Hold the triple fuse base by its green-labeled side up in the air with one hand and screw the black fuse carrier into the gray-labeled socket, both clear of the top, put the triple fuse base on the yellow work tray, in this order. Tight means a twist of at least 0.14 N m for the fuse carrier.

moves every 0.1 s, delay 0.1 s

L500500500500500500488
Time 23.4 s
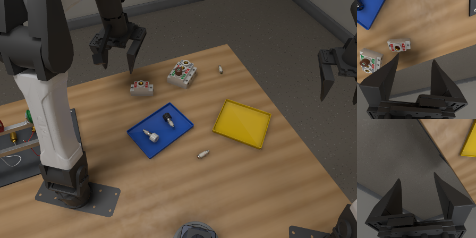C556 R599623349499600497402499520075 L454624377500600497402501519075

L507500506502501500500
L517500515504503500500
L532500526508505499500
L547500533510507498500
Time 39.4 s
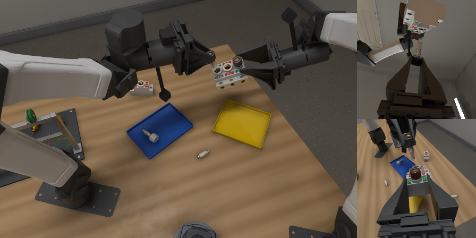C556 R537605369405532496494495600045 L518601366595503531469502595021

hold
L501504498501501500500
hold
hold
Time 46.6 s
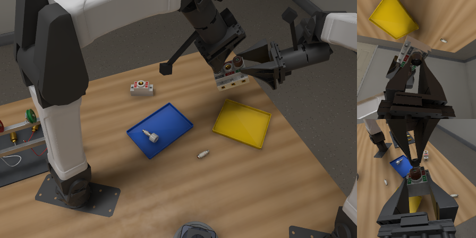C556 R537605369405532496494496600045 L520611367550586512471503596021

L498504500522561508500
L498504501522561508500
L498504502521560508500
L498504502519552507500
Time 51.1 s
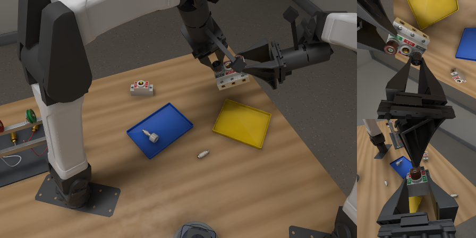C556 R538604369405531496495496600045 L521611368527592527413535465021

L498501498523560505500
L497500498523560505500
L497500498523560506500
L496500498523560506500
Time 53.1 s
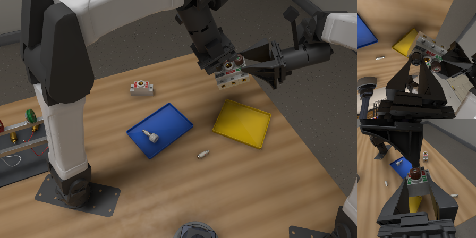C556 R538604369405531496495497600045 L520611368542590488585465541025

hold
hold
L499502506498492500500
L499501508494479500500
L498500507488463499500
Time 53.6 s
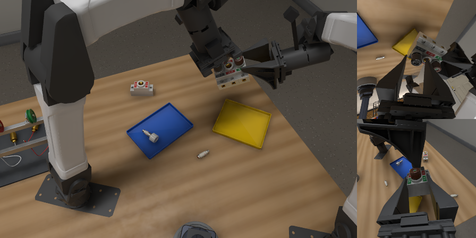C556 R538604369405531496495496600045 L520611368543590489583466543042

L498499504483450497500
L498499502480442495500
L498498501479439495500
L498496500479439495500
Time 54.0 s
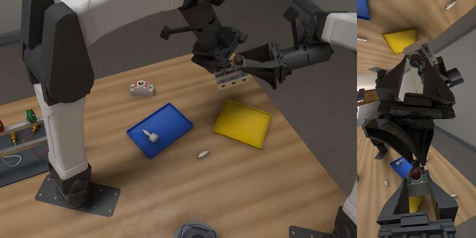C556 R538604369405531496495496600045 L519612369550587497544478587042

L499494501480440494500
L499494501480439494500
L499495502480439494500
L500496502479438495500
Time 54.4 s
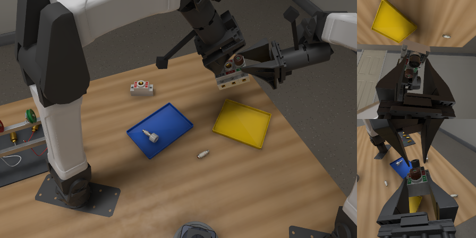C556 R538604369405531496495496600045 L519612368551585513468505595042

L499498502478438495500
L499498503478438495500
L500499504479438495500
L501500504479439496500
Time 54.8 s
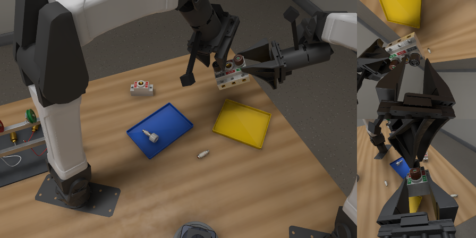C556 R538604369405531496495496600045 L520611369541588525413530540042

L501500505479441496500
L500501505482449497500
L499502505487463498500
L499503504492477499500
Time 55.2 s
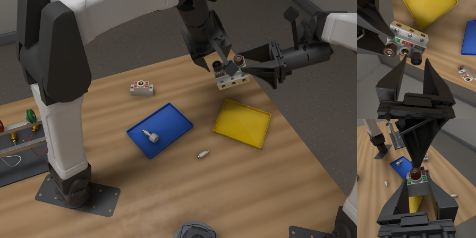C556 R538604369405531496495496600045 L520611369527593527414536463042

hold
L499502503
hold
hold
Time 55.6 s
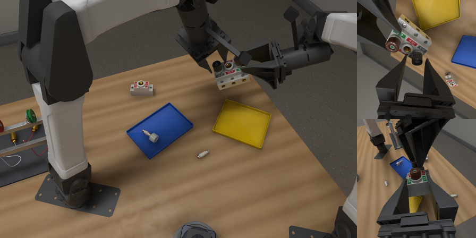C556 R538604369405531496495496600045 L521611369524594525424534445042

L498502503500498501460
L498502503500498501460
L498502503499499501464
L499502503500499501500
L499501502503506501500
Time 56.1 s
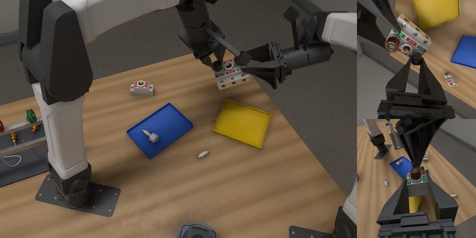C556 R538604369405531496495496600045 L520611369523594525424534445021

L499501500507519501500
L500500499513535502500
L500500497519549503500
L499500497522557504500
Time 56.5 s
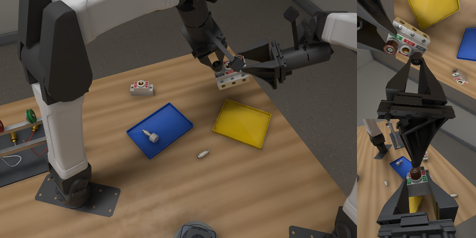C556 R538604369405531496495496600045 L521611369528592527413536466021

L498500497523560505500
L498499498523560506500
L497500498523561506500
L496499498523561506500
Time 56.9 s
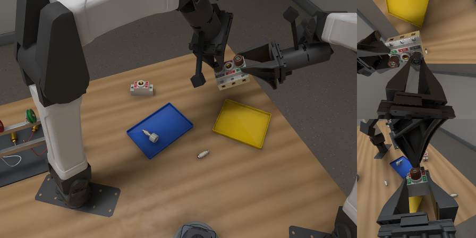C556 R538605369405531496495496600045 L522611368543587525415530543021

L496499498523560506500
L496499499523560506500
L496500500523560506500
L496500501523560507500
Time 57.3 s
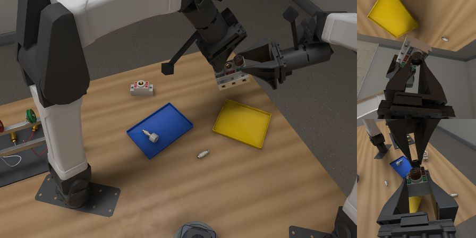C556 R538605369405531496495497600045 L522612368553584512472504596021

L497501501522560507500
L497502502522560507500
L497504503522560506500
L498504504520552505500
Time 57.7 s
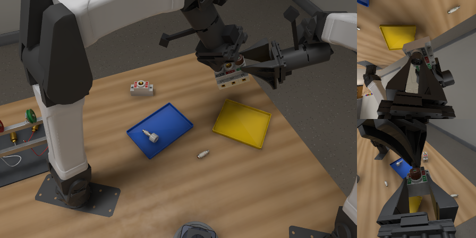C556 R538604369405530496495497600045 L521611367550587496548477585021

L499504503515538505500
L499504504509523503500
hold
L500503504502504502500
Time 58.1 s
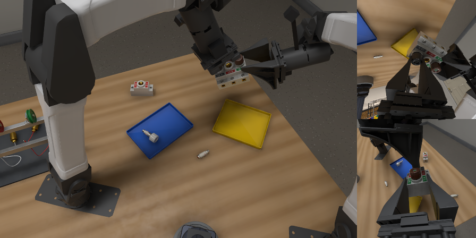C556 R538604369405530496495497600045 L520612367542590489584466543021

hold
hold
L499504504501500501521
hold
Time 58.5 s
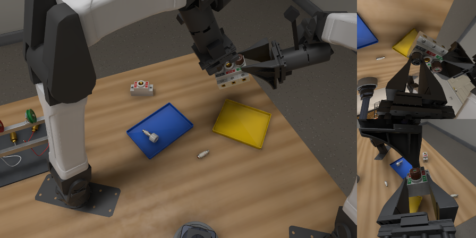C556 R538604369405530496495497600045 L520611367541591489585466540021

hold
L499504503
L499503505498492501500
L499502508492478499500
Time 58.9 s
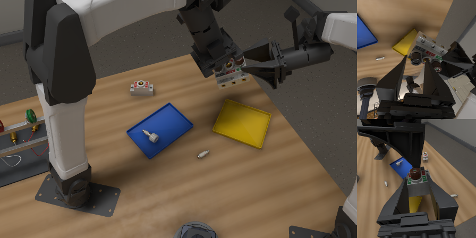C556 R538604369405530496495496600045 L520611368541590489585466540042

L499501508487463498500
L498499505483450496500
L498498502480442495500
L498498500479438494500
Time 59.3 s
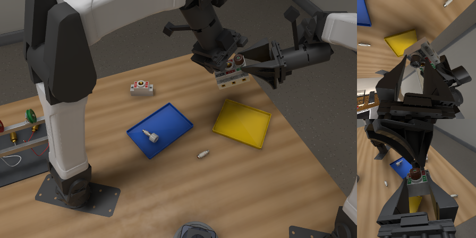C556 R538604369405530496495496600045 L520612369548588495553476581042

L498496500479439494500
L499494501480439494500
L500493502480439494500
L500494502480438495500
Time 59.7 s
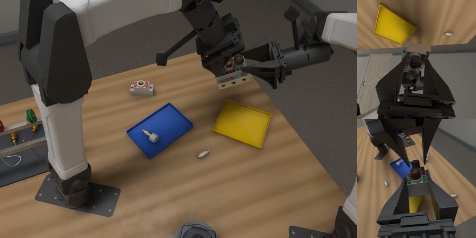C556 R538604369405530496495496600045 L520612369551585510477502597042

L499496502479439495500
L499497502479439495500
L499498503479438495500
L500499504479438496500
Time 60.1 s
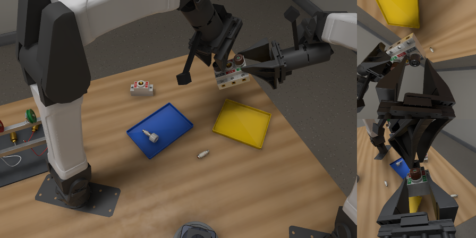C556 R538604369405530496495496600045 L520612369543587524417527549042

L499499504479439496500
L500500505480441496500
L500502505482449497500
L499503504486462498500
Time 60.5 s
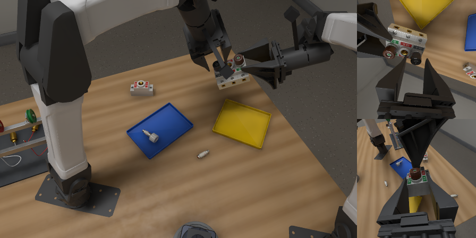C556 R538604369405530496495496600045 L521611369528592527411536471042

L499503504492477499500
L499502503496489500500
hold
hold
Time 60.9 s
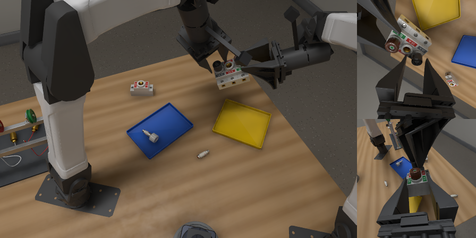C556 R538604369405530496495496600045 L521611369523594525423533445042

L499502503500498501500
hold
hold
L499502503500499501494
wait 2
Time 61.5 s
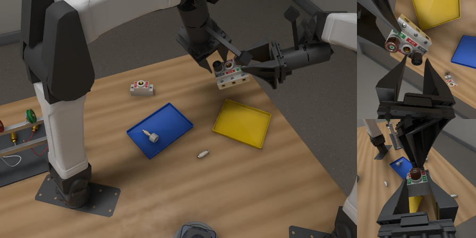C556 R538604369405530496495496600045 L521611370523594525424533445041

L499502502500499501494
hold
L499502503500499501494
hold
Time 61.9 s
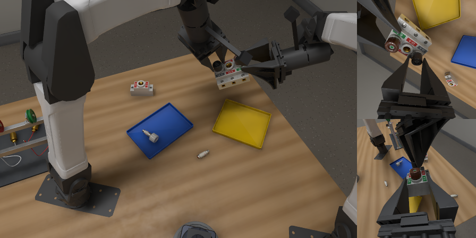C556 R538604369405530496495496600045 L521611369523594525424533445030

L499502502500499501494
hold
L499502503500499501494
L499501502502506501500
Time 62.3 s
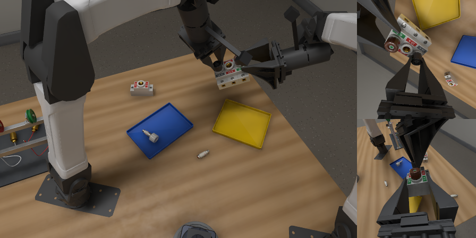C556 R538604369405530496495496600045 L521611369523594525424533445022

L500500500506518501500
L501500499512532502500
L501500498517544503500
L499500498520552504500
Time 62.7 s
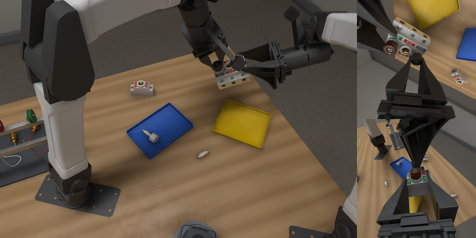C556 R538604369405530496495496600045 L521611369527593526414535463021

L499499498521555505500
L498499498521556505500
L497499498521556505500
L496500497521555505500
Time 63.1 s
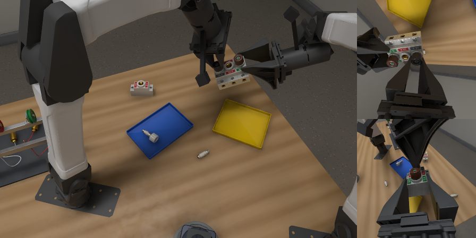C556 R538604369405530496495496600045 L522611369541588526412531535021

L495500497520556506500
L494500497520556506500
L495499498521556506500
L496499500520553505500
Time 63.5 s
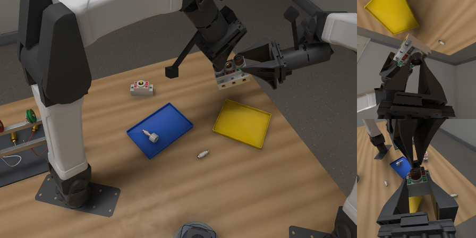C556 R538604369405530496495496600045 L522611368551585515458509590021

L497499501518549505500
L498500501515541505500
L498500502513534504500
L498501502510526503500
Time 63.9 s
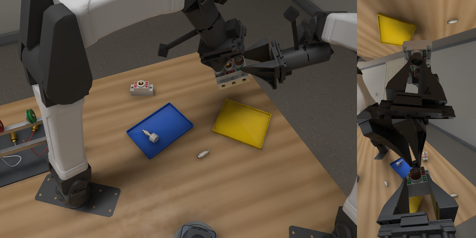C556 R538604369405530496495497600045 L521612368552586502520486597021

L498501503507519502500
L498501503505512502500
hold
hold
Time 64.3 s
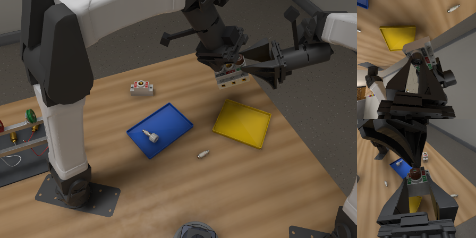C556 R538604369405530496495497600045 L521612368550587497542478588021

L499501503501503501525
hold
hold
L500501502
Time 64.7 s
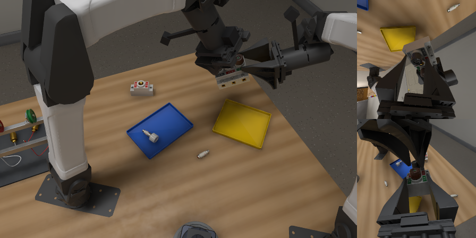C556 R538604369405530496495496600045 L521612368550587497544478587046

hold
hold
R499485501 L495485501501500500500
R499484501502501506500 L490468500501499499500
R497482498501501505500 L482450498501498499500
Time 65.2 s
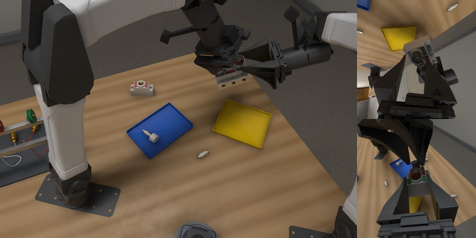C556 R538604369405530497495496600045 L520609368549587497544478587046

R496480493501501503500 L474441500501495499500
R495479483500502497500 L467445514505483497500
R493478475499503492500 L461460531508470496500
R494480470499505489500 L454483538507461498500
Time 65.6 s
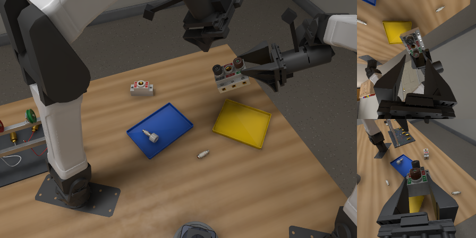C556 R537605366407536497497500600045 L511592371551586506532475591046

R495486468499507488500 L450502537504457500500
R499497469499510487500 L444521526499457503500
R500506471499511488500 L441531516496459504500
R501510478500510491500 L446532507495466505500
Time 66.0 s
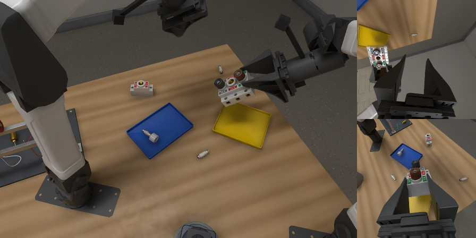C556 R537607356417556505508504600045 L493595383538586533481472594046

R499510485502507496500 L456527502496473504500
R498505493503503500500 L469518499497481503500
R496499497 L480511498498488501500
R495491500504500504500 L489505499500493501500
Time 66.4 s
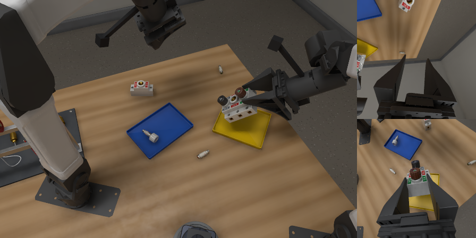C556 R539616350425565509518506598045 L479605383522590537454476586046

hold
L496499501501498500500
R496485502505499504500
hold
R495485502
R495489502
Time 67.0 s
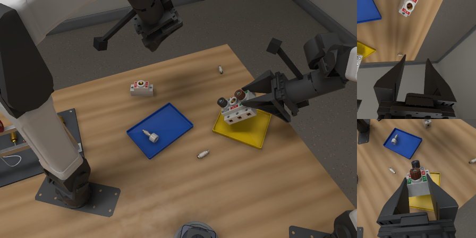C556 R539617350425565509518507598045 L477606383520591537452476584046

R495494503504499504500
R496500503
R496505503504498504500
R496509503
